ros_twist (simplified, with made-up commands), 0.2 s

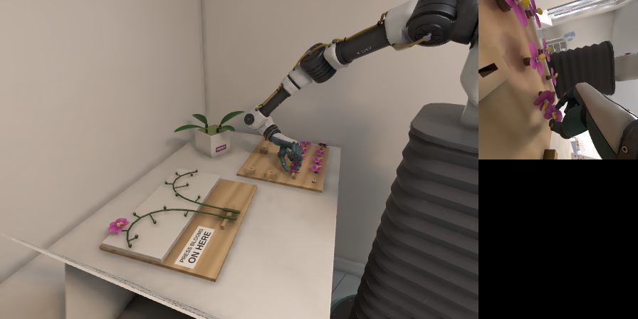R -16 -499 841, 50 46 -73, -43 87 25, 12, tips 15 28 124, 15 66 125, 6 44 74, -10 40 66, -22 39 60. Base. Camera 798 -97 1333, -69 -56 -46, -63 77 2

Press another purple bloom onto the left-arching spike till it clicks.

twist: {linear: {x: 0.010, y: 0.011, z: -0.016}, angular: {x: 0.00, y: 0.01, z: -0.02}}
gripper: {position: 0.012}
thumb: {thumb_x: 0.000, thumb_y: 0.000, thumb_z: 0.000}
index: {index_x: 0.000, index_y: 0.000, index_z: 0.000}
middle: {middle_x: 0.000, middle_y: 0.000, middle_z: 0.000}
ring: {ring_x: 0.000, ring_y: 0.000, ring_z: 0.000}
little: {little_x: 0.000, little_y: 0.000, little_z: 0.000}
cmd_vel: {linear: {x: 0.000, y: 0.000}, angular: {z: 0.00}}
